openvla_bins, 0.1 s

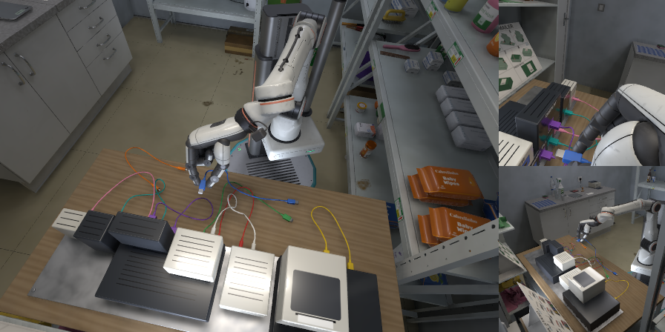R -127 39 672, -21 85 48, -97 -24 0, 1, tips 21 49 176, 23 81 178, 9 64 89, -14 61 79, -31 59 72. Base. Camera 810, 5 -57 -82

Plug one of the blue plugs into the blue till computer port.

120 138 135 128 131 132 0 128 128 128 128 128 128 128 128 128 128 128 128 128 128 128 128 128 128
